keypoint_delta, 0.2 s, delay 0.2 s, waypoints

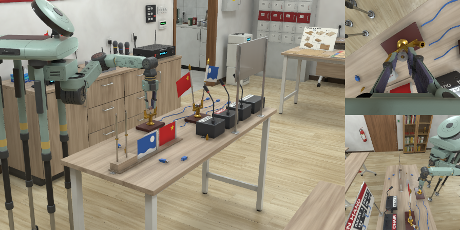R -121 704 2371, 0 100 0, 90 0 44, 25. Base. Camera 1625, 0 31 95, 100 -1 0

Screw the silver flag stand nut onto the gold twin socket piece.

R500515500508499505492499497 B500500500
